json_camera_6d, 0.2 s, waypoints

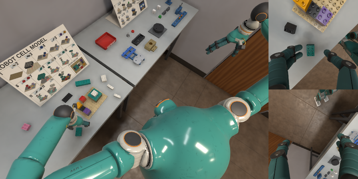R 475 -202 754, -12 42 90, -99 -13 -7, 126, tips 0 -75 146, 12 74 147, -12 74 147. L -304 195 758, -12 42 90, 99 6 10, 59, tips 0 38 145, 12 -37 146, -12 -37 146. Base. Camera 875, 12 -43 -89
{"right": {"position": [0.475, -0.202, 0.754], "rotation": [-0.084, 0.896, -0.435, -0.989, -0.129, -0.074], "gripper": 0.126, "thumb": [0.000, -0.075, 0.146], "index": [0.012, 0.074, 0.147], "middle": [-0.012, 0.074, 0.147]}, "left": {"position": [-0.304, 0.195, 0.758], "rotation": [0.017, -0.904, 0.428, 0.993, 0.065, 0.098], "gripper": 0.059, "thumb": [0.000, 0.038, 0.145], "index": [0.012, -0.037, 0.146], "middle": [-0.012, -0.037, 0.146]}, "base": [0.000, 0.000, 0.000]}

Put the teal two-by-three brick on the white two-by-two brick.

{"right": {"position": [0.475, -0.202, 0.755], "rotation": [-0.084, 0.896, -0.436, -0.989, -0.128, -0.073], "gripper": 0.126, "thumb": [0.000, -0.075, 0.146], "index": [0.012, 0.074, 0.147], "middle": [-0.012, 0.074, 0.147]}, "left": {"position": [-0.313, 0.227, 0.760], "rotation": [-0.053, -0.903, 0.426, 0.993, -0.003, 0.119], "gripper": 0.059, "thumb": [0.000, 0.039, 0.145], "index": [0.012, -0.038, 0.146], "middle": [-0.012, -0.038, 0.146]}, "base": [0.000, 0.000, 0.000]}
